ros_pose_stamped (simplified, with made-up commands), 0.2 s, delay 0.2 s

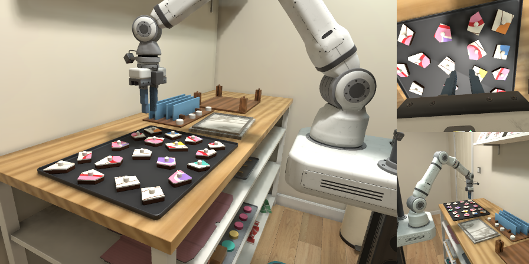R 583 228 1019, 0 0 -100, -10 -99 0, 26. Base. Camera 107 847 1200, 42 -85 -31, -89 -45 4
pose: {position: {x: 0.5828, y: 0.2276, z: 1.0194}, orientation: {x: -0.999, y: 0.051, z: 0.001, w: 0.002}}
gripper: {position: 0.0255}
base: {forward: 0.0000, left: 0.0000, turn_left: 0.000}

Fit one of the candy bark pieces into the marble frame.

pose: {position: {x: 0.5268, y: 0.1906, z: 0.9583}, orientation: {x: -0.995, y: 0.096, z: 0.001, w: 0.002}}
base: {forward: -0.0002, left: 0.0000, turn_left: 0.000}
